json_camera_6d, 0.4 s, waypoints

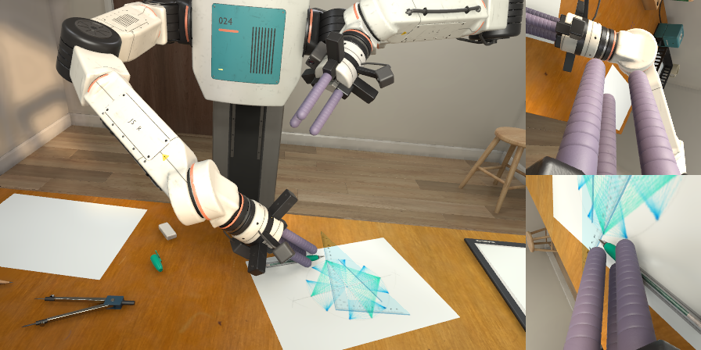R 78 145 683, 71 49 50, -9 78 -62, 13. L 69 -89 619, -53 79 -29, -23 -47 -85, 27. Camera 463, 7 -88 -47
{"right": {"position": [0.078, 0.145, 0.683], "rotation": [0.695, -0.400, -0.597, -0.090, 0.776, -0.624], "gripper": 0.013}, "left": {"position": [0.069, -0.089, 0.619], "rotation": [0.816, 0.387, -0.429, -0.227, -0.469, -0.854], "gripper": 0.027}}

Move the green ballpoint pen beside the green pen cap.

{"right": {"position": [0.080, 0.111, 0.643], "rotation": [0.669, -0.329, -0.666, -0.162, 0.810, -0.563], "gripper": 0.008}, "left": {"position": [0.057, -0.085, 0.618], "rotation": [0.808, 0.360, -0.466, -0.258, -0.495, -0.829], "gripper": 0.027}}
